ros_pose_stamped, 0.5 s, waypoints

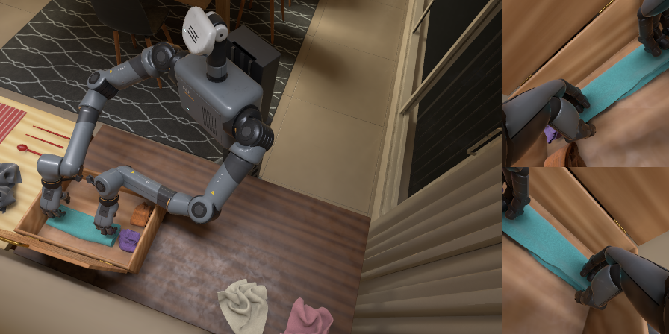R 686 -196 857, -5 -13 -99, 87 48 -10, 30, tips 17 24 124, 26 70 125, 6 70 124, -15 70 121. L 589 -29 856, -9 -5 -99, -88 -47 10, 33, tips 17 -24 124, 26 -73 125, 6 -74 125, -15 -71 121. Base. Camera 518 548 2074, -36 -27 -89, -71 70 8
right_pose: {position: {x: 0.6861, y: -0.1964, z: 0.8573}, orientation: {x: 0.508, y: 0.859, z: -0.066, w: 0.011}}
right_gripper: {position: 0.0299}
right_thumb: {thumb_x: 0.0167, thumb_y: 0.0238, thumb_z: 0.1235}
right_index: {index_x: 0.0256, index_y: 0.0701, index_z: 0.1249}
right_middle: {middle_x: 0.0056, middle_y: 0.0702, middle_z: 0.1244}
right_ring: {ring_x: -0.0146, ring_y: 0.0700, ring_z: 0.1213}
left_pose: {position: {x: 0.5888, y: -0.0291, z: 0.8557}, orientation: {x: 0.858, y: -0.512, z: -0.024, w: 0.046}}
left_gripper: {position: 0.0331}
left_thumb: {thumb_x: 0.0166, thumb_y: -0.0239, thumb_z: 0.1236}
left_index: {index_x: 0.0259, index_y: -0.0733, index_z: 0.1246}
left_middle: {middle_x: 0.0056, middle_y: -0.0737, middle_z: 0.1248}
left_ring: {ring_x: -0.0147, ring_y: -0.0706, ring_z: 0.1208}
base: {forward: 0.0000, left: 0.0000, turn_left: 0.000}

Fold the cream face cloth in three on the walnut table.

right_pose: {position: {x: 0.6654, y: -0.1837, z: 0.9807}, orientation: {x: 0.510, y: 0.860, z: 0.004, w: 0.024}}
right_gripper: {position: 0.0300}
right_thumb: {thumb_x: 0.0168, thumb_y: 0.0235, thumb_z: 0.1235}
right_index: {index_x: 0.0257, index_y: 0.0702, index_z: 0.1241}
right_middle: {middle_x: 0.0056, middle_y: 0.0701, middle_z: 0.1243}
right_ring: {ring_x: -0.0142, ring_y: 0.0702, ring_z: 0.1212}
left_pose: {position: {x: 0.5692, y: -0.0164, z: 0.9795}, orientation: {x: 0.858, y: -0.513, z: 0.009, w: -0.016}}
left_gripper: {position: 0.0299}
left_thumb: {thumb_x: 0.0167, thumb_y: -0.0237, thumb_z: 0.1236}
left_index: {index_x: 0.0260, index_y: -0.0703, index_z: 0.1246}
left_middle: {middle_x: 0.0056, middle_y: -0.0705, middle_z: 0.1244}
left_ring: {ring_x: -0.0142, ring_y: -0.0707, ring_z: 0.1207}
